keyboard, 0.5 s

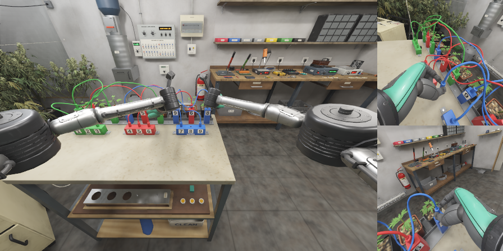R 114 307 646, -32 67 67, 87 -8 49, 2, tips 17 36 124, 16 59 126, 7 45 63, -11 43 56, -22 42 50. L -129 298 541, 16 70 69, 98 -5 -18, 1, tips 15 -36 124, 15 -59 126, 7 -45 62, -10 -44 56, -22 -41 51. Base. Head 0 28. Camera 450, 0 58 81, 100 0 0

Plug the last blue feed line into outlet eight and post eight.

R> d1 f8 w3 x1 L> x1
